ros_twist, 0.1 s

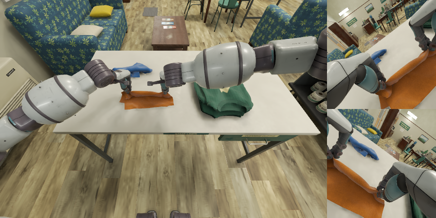R 713 -8 870, 6 1 -100, 99 9 6, 0, tips 22 46 154, 30 64 155, 6 60 155. L 717 205 873, 6 -2 -100, -99 15 -6, 0, tips 20 -45 154, 29 -63 155, 6 -62 154. Base. Head 0 55. Camera 192 0 1423, 57 0 -82, 0 -100 0

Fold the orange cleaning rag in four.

right_twist: {linear: {x: 0.080, y: -0.002, z: -0.062}, angular: {x: -0.02, y: 0.14, z: 0.01}}
right_gripper: {position: 0.000}
right_thumb: {thumb_x: 0.000, thumb_y: 0.000, thumb_z: 0.000}
right_index: {index_x: 0.000, index_y: 0.000, index_z: 0.000}
right_middle: {middle_x: 0.000, middle_y: 0.000, middle_z: 0.000}
left_twist: {linear: {x: 0.087, y: -0.005, z: -0.060}, angular: {x: 0.02, y: 0.09, z: -0.01}}
left_gripper: {position: 0.000}
left_thumb: {thumb_x: 0.000, thumb_y: 0.000, thumb_z: 0.000}
left_index: {index_x: 0.000, index_y: 0.000, index_z: 0.000}
left_middle: {middle_x: 0.000, middle_y: 0.000, middle_z: 0.000}
cmd_vel: {linear: {x: 0.000, y: 0.000}, angular: {z: 0.00}}
head: {pan: 0.00, tilt: 0.00}
